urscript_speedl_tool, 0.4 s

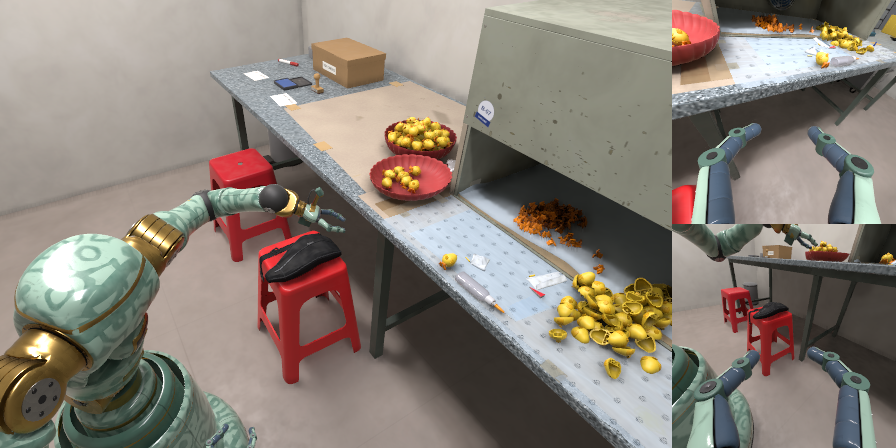R -176 716 330, 20 18 96, 98 -11 -18, 37, tips 0 -25 97, 0 24 97. L 8 606 767, 91 40 -6, -2 -11 -99, 37, tips 0 24 97, 0 -23 97. Camera 1411, -1 62 79, 100 1 0

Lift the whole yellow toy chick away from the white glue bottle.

speedl(in_tool([0.000, 0.000, 0.000, 0.00, 0.00, 0.00]), a=5) # right
rq_move(139) # right
set_thumb([0.000, 0.000, 0.000]) # right
set_index([0.000, 0.000, 0.000]) # right
speedl(in_tool([0.112, 0.145, 0.136, 0.25, -0.22, 0.09]), a=5) # left
rq_move(142) # left
set_thumb([0.000, 0.000, 0.000]) # left
set_index([0.000, 0.000, 0.000]) # left
